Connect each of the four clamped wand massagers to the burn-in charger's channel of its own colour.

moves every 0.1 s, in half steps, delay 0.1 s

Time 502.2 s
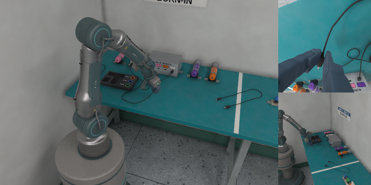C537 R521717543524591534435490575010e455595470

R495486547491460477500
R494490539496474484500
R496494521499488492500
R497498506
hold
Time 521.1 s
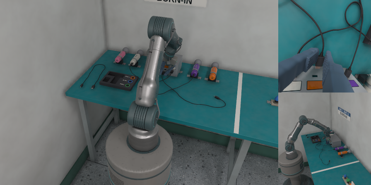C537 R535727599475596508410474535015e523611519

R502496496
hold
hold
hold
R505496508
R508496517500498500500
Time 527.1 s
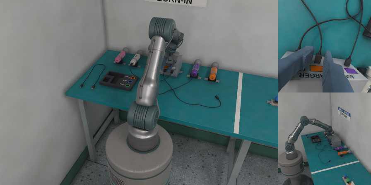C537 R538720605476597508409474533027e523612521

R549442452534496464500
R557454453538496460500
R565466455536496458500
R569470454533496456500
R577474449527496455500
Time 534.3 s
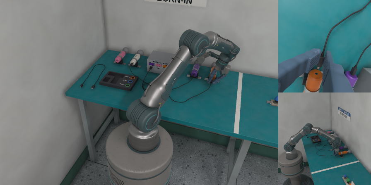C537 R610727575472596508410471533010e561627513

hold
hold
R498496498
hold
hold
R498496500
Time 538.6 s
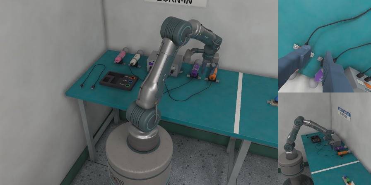C537 R595710575506596526400505503033e530601495

R420480501514464462500
R418482501512462466500
R414482501511462469500
R409484500507460471500
R405486500505458473500
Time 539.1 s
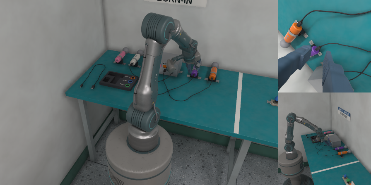C537 R573705576525587542412538473033e512594481

R402488503502458478500
R400490503500458480500
R398492503498456484500
R398494501496456486500
R396496501494456487500
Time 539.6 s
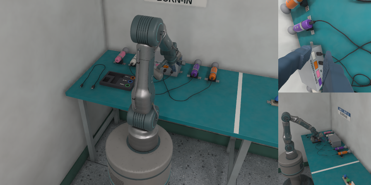C537 R548703576523582553438554443033e504593470

R394496502493454487500
R394498504493454489500
R396498503495454489500
R394500504497454488500
R394502502497454488500
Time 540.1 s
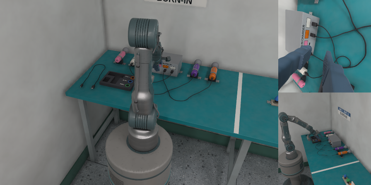C537 R523702577513582555470556423033e502593465

R394502504497454488500
R394502504497454488500
R394504504499454488500
R394506502499454488500
R394506502497454488500
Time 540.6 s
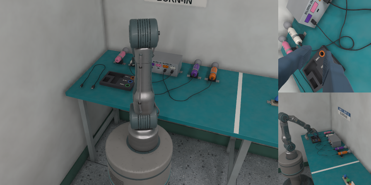C537 R494704578499583556515555418033e502593467

R394508502494454487500
R396508501493456487500
R398510501488456485500
R401512501486456483500
R403514501484456482500
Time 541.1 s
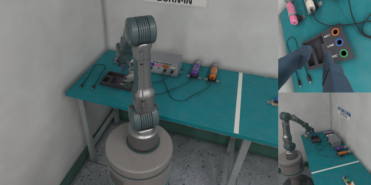C537 R467706579490588547554545428033e498593477

R407516498480458480500
R411516498477458476500
R415518497475460475500
R419520497473462475500
R423522496471462475500
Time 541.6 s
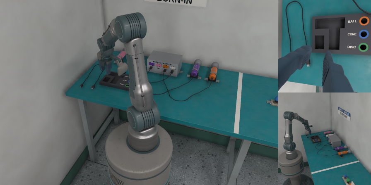C537 R446711579495596528582521446033e488597490

R427526496469464473500
R433532495467466471500
R439538497469468473500
R457540497478478480500
R477536496487488489500
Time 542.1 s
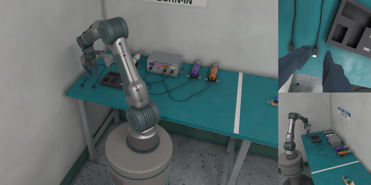C537 R426720579517599499596483477033e465613512

R492520497
R498504498498498500500
R502498498500500500500
hold
R502502498502500500491
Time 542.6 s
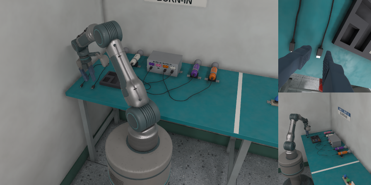C537 R425724578521598495596479481033e463615515

R502516500
R504536500
R506548499
R506546497
R506532497
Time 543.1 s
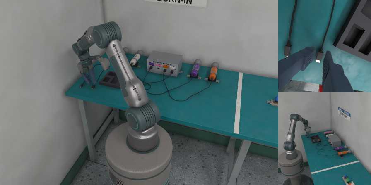C537 R425732579521598496596479481024e461618517

R506520497
hold
hold
hold
R502500498500500500477
hold
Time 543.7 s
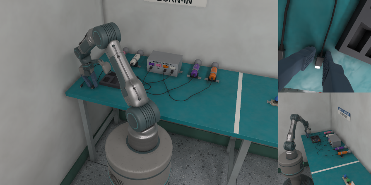C537 R426736579520598496596480481023e461618518

hold
hold
hold
hold
hold
hold
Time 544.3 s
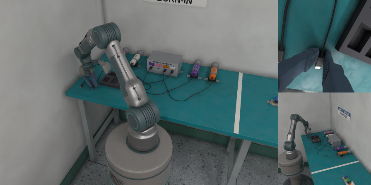C537 R426736579520598496596480481015e461618518

R502474498502502502500
R506448499507506505500
R518436500516516514500
R532444502525526523500
R554456496529534527500
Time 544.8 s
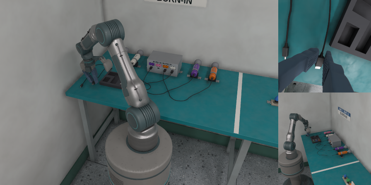C537 R430726579511599505595491469015e469609510

R571464488529536527500
R582472481525536523500
R590476478521538522500
R596480473518538518500
R599482471516538516500
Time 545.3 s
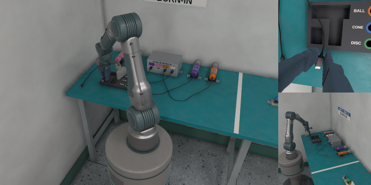C537 R451719575494596526578521441015e489597491

R601484469514538515500
R605486468509538513500
R607486466507540509500
R607488466505540508500
R607488468505542506500
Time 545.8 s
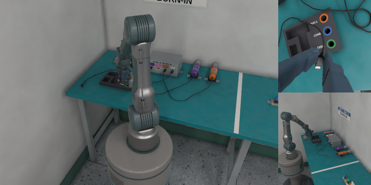C537 R479716567493592537549536421015e500593473

R609490468502542504500
R611492468500542504500
R611492468498542504500
R609492470498544502500
R607494470498544502500
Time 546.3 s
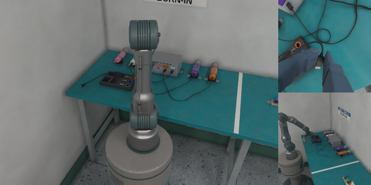C537 R504714560501592539518539409015e502593462

R608494472498546502500
R608496474498548504500
R604496477500548504500
R602498479501548506500
R599498483503550506500
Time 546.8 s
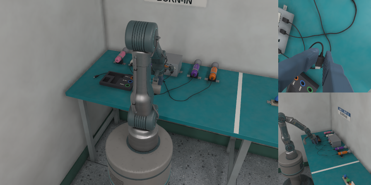C537 R531713553512592537477539411015e501593459

R595498488505552508500
R588498494507554509500
R579500501509556511500
R564502513509556513500
R545502525510554517500
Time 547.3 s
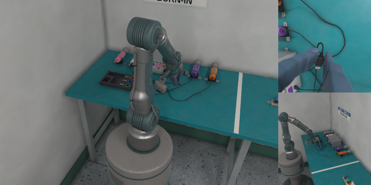C537 R554714552520592535435539435015e503593466

R522504538510552521500
R503506548509550525500
R482508558507548531500
R467508566504546534500
R453508570500542536500
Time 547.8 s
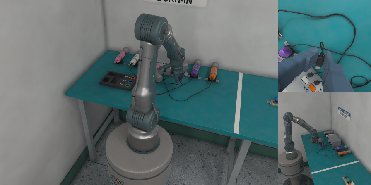C537 R556716564515594532406523475015e510594478

R446510572496538537500
R438510573494536535500
R434512574490532533500
R430512574488530534500
R428514576483530532500
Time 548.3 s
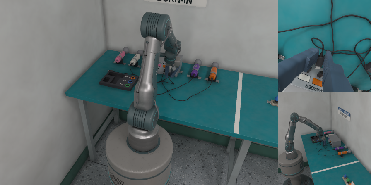C537 R541720583496597523401494509015e515598495

R424516577481528530500
R426520575481524526500
R444524560486516520500
R464522542491510513500
R484512520
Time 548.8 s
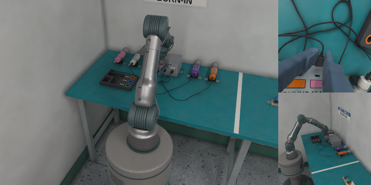C537 R525726602478597509408476532015e517609517

R494502505500502502500
hold
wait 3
R502496496
hold
hold
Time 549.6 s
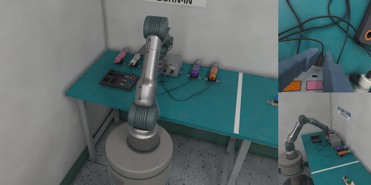C537 R523727603477597509409475534015e517611520

hold
R505496508498500502500
R508494517
R511496523498498500500
R508496521498498500500
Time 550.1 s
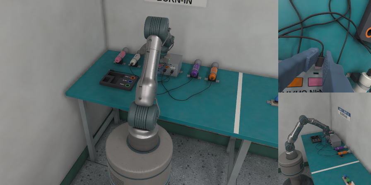C537 R525726606476597508409475534015e518613523

hold
R500498502
R500496498
hold
hold
hold
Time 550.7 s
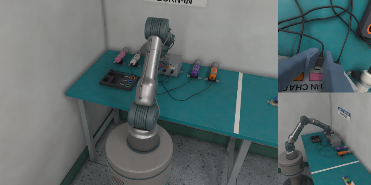C537 R525726608476597507409475534015e519614525

R500498500
R502498502
R502498504
R503496508
R505496511
R506496513
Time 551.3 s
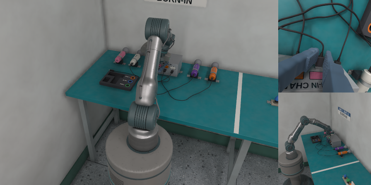C537 R526726609475597506409475534015e519615526

R508498517
R508498521
R509498523
hold
R508498517
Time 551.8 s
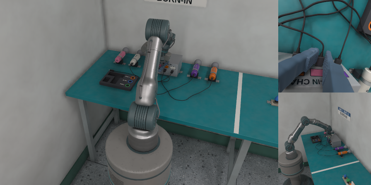C537 R526726611475597505409475534015e520617528

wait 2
R505498511
R503498506
R502498502
R500498498
hold
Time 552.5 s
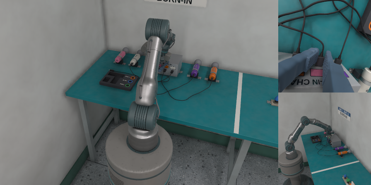C537 R526726611475597507409475534015e520616527

R500496498
hold
hold
R500496496500500500511
hold
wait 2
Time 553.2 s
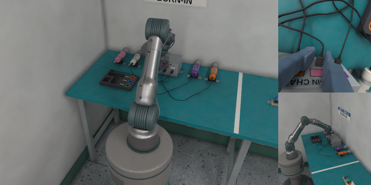C537 R526726611476597507409475534026e519615526

R500496498
R498492500
hold
R498494500
hold
hold
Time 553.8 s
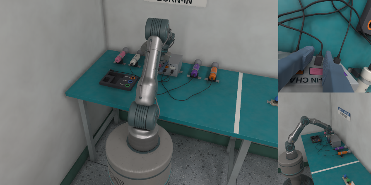C537 R526726611476597507409475534026e519615526

hold
R499470490502500498500
R498444482506498495500
R486428481521492486500
R471432489534486476500
R458440499541482469500
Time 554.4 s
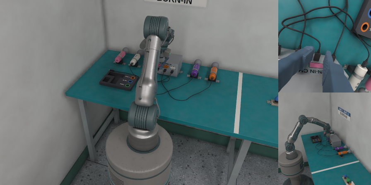C537 R524715609482597515406478528026e513606514

R454452507545478467500
R449464512547474467500
R443468514545472467500
R432474520537468472500
R424478522529462475500
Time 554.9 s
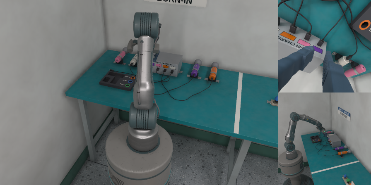C537 R510705612502586551400501501026e503598497

R416486523519458476500
R408490522510454477500
R406496524504454479500
R406504524502454480500
R408510524500454480500
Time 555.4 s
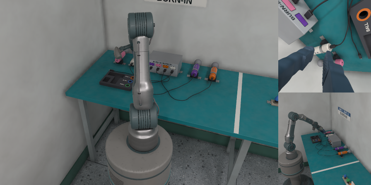C537 R490702618497580561408522467026e499599499

R410514522494454481500
R418520519482456484500
R425524514466460486500
R435526509455462489500
R442526504449466494500
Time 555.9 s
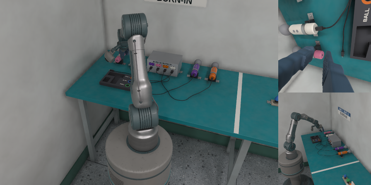C537 R466708625489590543436526428026e491607516

R452530501445468496500
R458532499443470496500
R461538496441474496500
R467542496443478498500
R477544492458484499500
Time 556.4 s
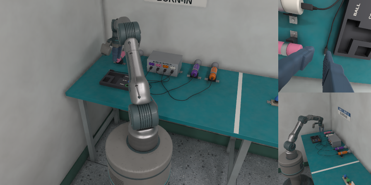C537 R455716625487599495457490410026e484627538

R487540491476490499500
R495522490490496499500
hold
hold
hold
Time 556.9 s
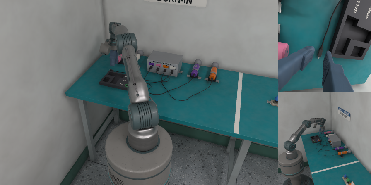C537 R451724624489596473464471411026e481644551

R499518492500500500492
R494538487
R494550487
R495546489
R499534492
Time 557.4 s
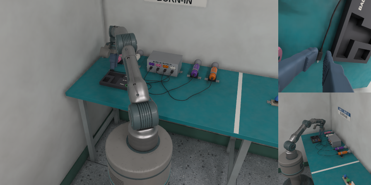C537 R450733623489596473464471411018e480645551

R500520496
R500508498
R500504496500500500482
hold
hold
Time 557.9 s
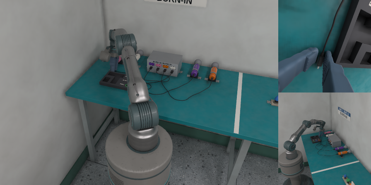C537 R450736622489596473464471411018e480646551

hold
hold
hold
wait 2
R500476496500502500500
R500448496502508500500
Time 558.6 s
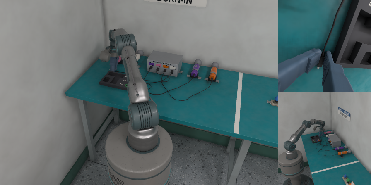C537 R450737622489596473464471411010e480646551

R498430498504528498500
R498436498505548493500
R496452500505560493500
R496466500506564495500
R498478502504566498500
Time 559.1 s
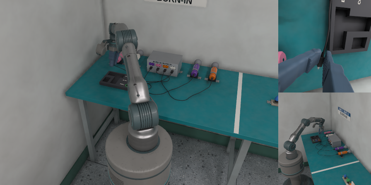C537 R450724622486597480438475425010e481636546

R498484502504568498500
R496490504502568500500
R496494504502568502500
R499500508502566504500
R499502510501566506500
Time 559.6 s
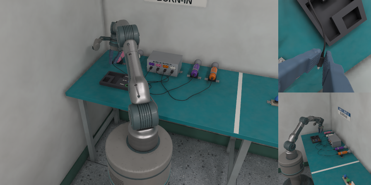C537 R449721624479597493406478475010e484628540

R502508514499566508500
R504516518499564508500
R506520521499548508500
R506520521500530504500
R506512513500514502500
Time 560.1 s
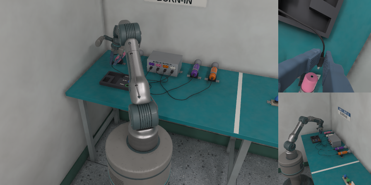C537 R450725629472596506409472531010e486626539

hold
R500496498
hold
hold
hold
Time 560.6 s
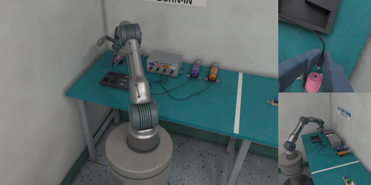C537 R450726631472596507410471534010e486627539

R505496508
R508496517
R511498523
R508498521
R507498511502500500500
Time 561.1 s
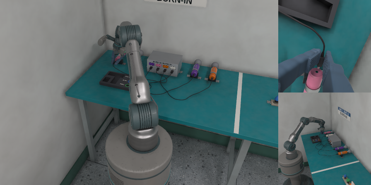C537 R452726635472596507410471534010e487630542

hold
hold
hold
hold
hold
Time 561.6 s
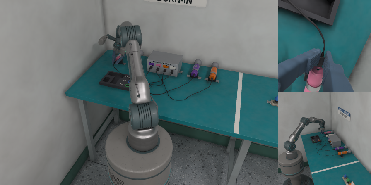C537 R452726636472596508410471534010e487630542

R500498500
R500498502
R502496504
R503496508
R505496510
R506498513
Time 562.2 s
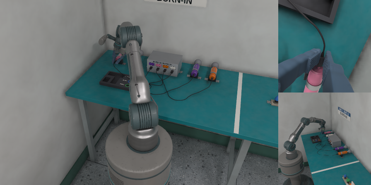C537 R453726637472596508410471534010e487632543

R508496515
R508494517
R508496517
R506494513
hold
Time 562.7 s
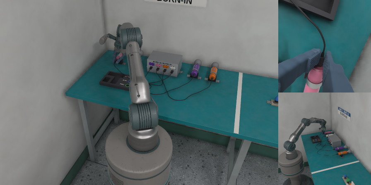C537 R453727639472596506410471534010e487634545

hold
R505496508
R502496504
R502496500
R500494496
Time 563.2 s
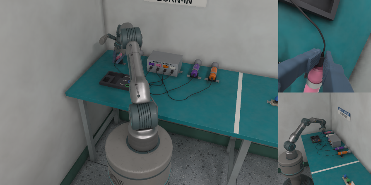C537 R453727639472596507410471534010e487634545

hold
hold
R502494496500500498511
hold
hold
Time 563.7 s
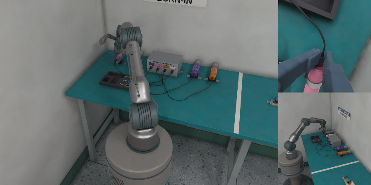C537 R453727639473596507410472534012e487633545

hold
hold
R498494498
R496492500
R496492500
hold
